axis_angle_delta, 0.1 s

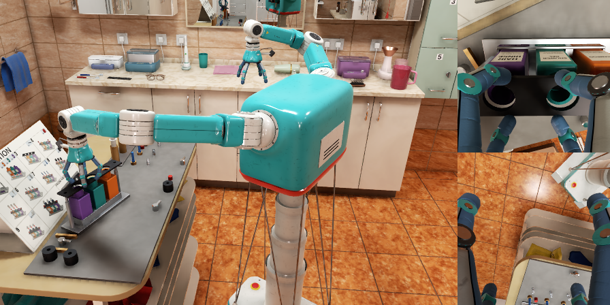R 390 -299 320, 0 0 -100, 0 100 0, 126, tips 0 -73 123, 72 0 123, 0 72 123, -72 0 123. L 503 537 164, -1 0 -100, 80 -60 -1, 60, tips 0 37 122, 38 0 123, 0 -37 123, -36 0 123. Base. Camera -556 1188 868, 52 -72 -47, -81 -59 0

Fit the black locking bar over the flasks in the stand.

right position: 0.0 0.0 0.0
left position: -0.1 0.0 -0.5; rotation: 0.49 0.18 -0.85 0.1; gripper: 4.5; thumb: 0.0 -2.3 -0.8; index: -3.4 0.0 -1.4; middle: 0.0 3.4 -1.4; ring: 3.3 0.0 -1.4
base: 0.0 0.0 0.0
